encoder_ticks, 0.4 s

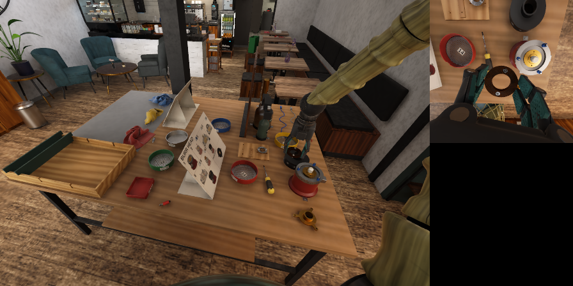R joints 152 31 -16 112 -33 -35 -139, 610 -537 274, 1 -1 -100, -69 -73 0, 62. Torso joints 760. Base. Head -16 40. Camera 131 -23 818, 74 -21 -64, -27 -96 0
3778,2402,1863,3319,1672,1652,466,62,760,0,0,2048,1867,2503

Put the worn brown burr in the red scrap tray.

3776,2303,1934,3349,1762,1645,605,52,760,0,0,2048,1868,2503
